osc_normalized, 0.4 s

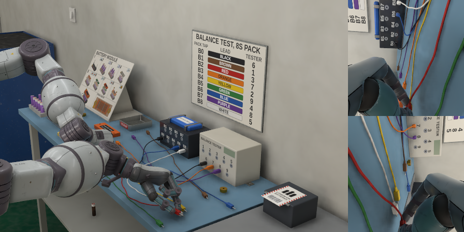R 685 -654 38, 11 -79 -60, 99 8 8, 0, tips 19 45 152, 26 71 155, 9 53 82. L 687 -107 38, 11 78 -62, -99 7 -8, 0, tips 20 -46 153, 24 -72 155, 9 -54 82. Base. Camera -26 -1702 763, 53 78 -32, 83 -56 0

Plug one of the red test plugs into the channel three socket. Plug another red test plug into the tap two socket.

[0.188, 0.180, 0.134, 0.010, 0.008, 0.434, 1.00, 0.003, -0.001, 0.004, -0.001, 0.007, 0.005, 0.000, 0.015, -0.007, 0.188, -0.090, 0.094, -0.004, -0.002, -0.436, 1.00, 0.003, -0.017, -0.007, 0.002, 0.014, -0.008, 0.000, -0.007, -0.014, 0.000, 0.000, 0.000]
